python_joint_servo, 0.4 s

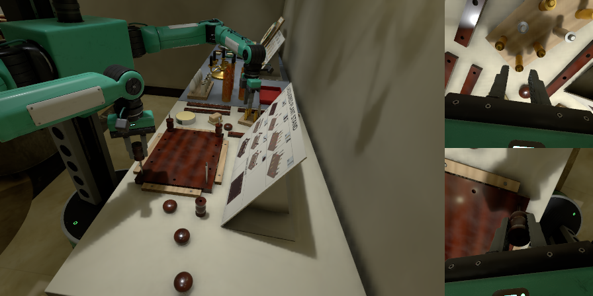R joints 95 54 -90 128 -86 91 -58, 444 -212 111, 1 0 -100, -74 -67 0, 27. L joints 98 50 -99 95 95 -86 82, 622 301 97, 0 -1 -100, 62 -79 1, 32. Torso joints 533. Base. Camera 844 -610 514, -28 76 -58, 93 37 5
right.servo_j([1.651, 0.946, -1.577, 2.243, -1.509, 1.588, -1.008])
right.gripper.move(0.027)
left.servo_j([1.711, 0.878, -1.731, 1.656, 1.658, -1.502, 1.435])
left.gripper.move(0.032)
torso.move(0.533)
base.move(0.000, 0.000, 0.000)

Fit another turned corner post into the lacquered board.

right.servo_j([1.586, 0.946, -1.610, 2.246, -1.593, 1.544, -1.005])
right.gripper.move(0.000)
